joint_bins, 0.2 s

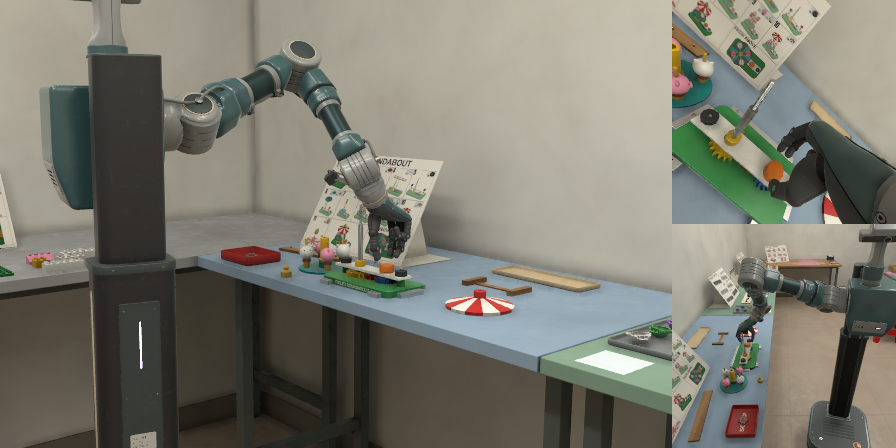R joints 132 53 92 122 128 64 51, 23 -593 84, 0 0 -100, 35 -94 1, 40, tips 15 19 124, 24 75 126, 6 74 126, -10 40 65, -22 39 60. Torso joints 655. Base. Camera -1556 307 424, 89 -44 -15, -44 -90 0

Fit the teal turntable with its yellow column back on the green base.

126 124 123 115 98 147 115 107 128 128 128 128 128 128 128 128 128 128 128 128 128 128 128 128 128 128 128
